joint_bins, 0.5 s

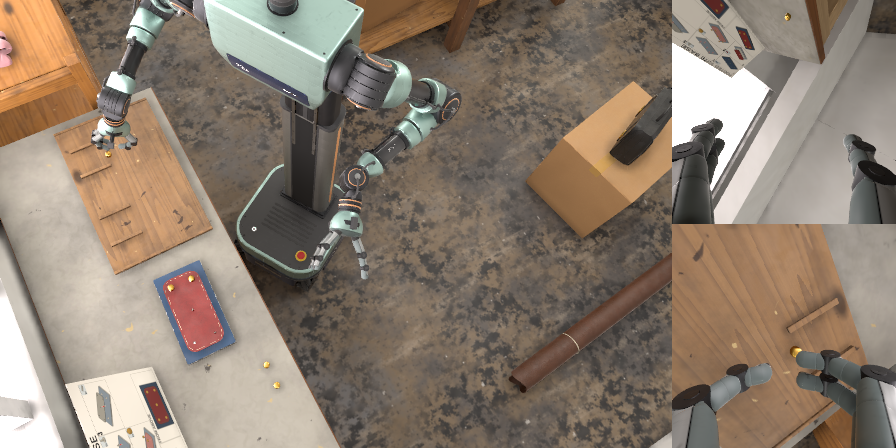R joints -27 42 105 24 -65 72, 338 -459 939, 22 -18 -96, 52 -81 27, 23, tips 0 -20 129, 12 19 131, -12 19 131. L joints -48 25 136 -58 -40 19, 385 370 1171, 90 36 -23, -43 78 -45, 126, tips 0 75 145, 12 -74 147, -12 -74 147. Torso joints 945. Base. Camera 797 486 2539, -35 -13 -93, -50 87 7

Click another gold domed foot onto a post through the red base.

126 134 116 134 139 109 46 128 128 128 128 128 128 128 128 128 128 128 128 128 128 128 255 128 128 128 128 128 128 128 128 128 128 128 128 128
